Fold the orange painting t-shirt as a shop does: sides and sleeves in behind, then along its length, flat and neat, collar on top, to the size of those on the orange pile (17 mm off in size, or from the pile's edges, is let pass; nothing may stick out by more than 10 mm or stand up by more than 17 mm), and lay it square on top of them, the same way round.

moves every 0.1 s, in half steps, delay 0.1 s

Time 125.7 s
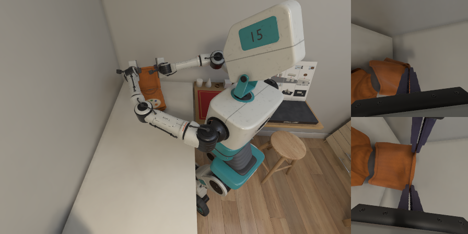C550 R465667520466547582489412546006e561621466 L432668512493547588489412546004e465641383

R500502500
hold
hold
hold
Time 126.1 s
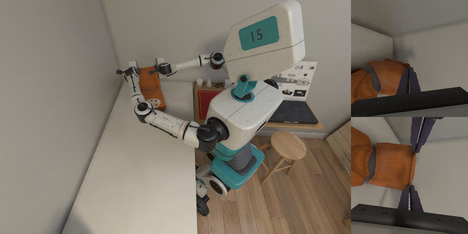C550 R465668520466547582489412546006e561621466 L432668512493547588489412546004e465641383

hold
hold
hold
hold
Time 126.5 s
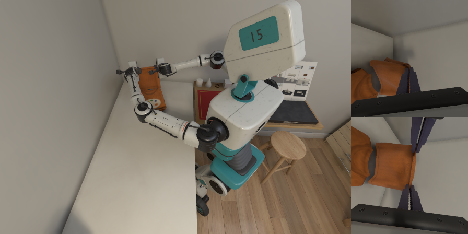C550 R465668520466547582489412546006e561621466 L432668512493547588489412546004e465641383

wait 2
R502500491 L502500491
R505500483 L505500483
R506498478499500499500 L504498477497500500500
R506498478496500499500 L504500477496500499500
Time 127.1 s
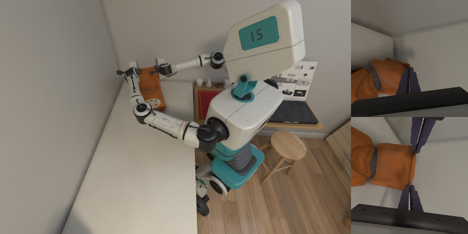C550 R465668517466547581489412546006e562620466 L433668510493547588489412546004e463640379

R506500476 L506500476496500499500
R507502474497500500500 L507502474
R507502471496500499500 L507502471496500499500e487488470
R507502471496500499500 L507502471e490486472
